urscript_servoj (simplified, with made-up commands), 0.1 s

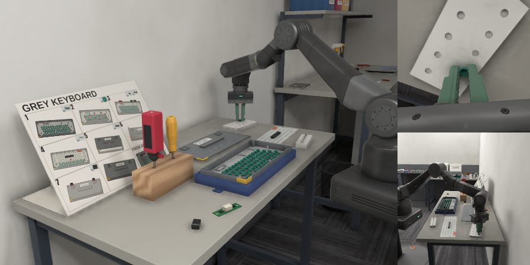R joints 3 66 40 0 74 41, 764 -102 28, 0 0 -100, 70 72 0, 12. Torso joints 424. Base. Camera -374 1085 448, 74 -61 -28, -64 -77 -2
servoj([0.0526, 1.1601, 0.6922, 0.0023, 1.2897, 0.7206])
rq_move(228)
set_torso([0.424])
set_base([0.000, 0.000, 0.0000])

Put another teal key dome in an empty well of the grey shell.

servoj([0.0531, 1.1566, 0.6933, 0.0022, 1.2921, 0.7203])
rq_move(232)
set_base([0.000, 0.000, 0.0004])
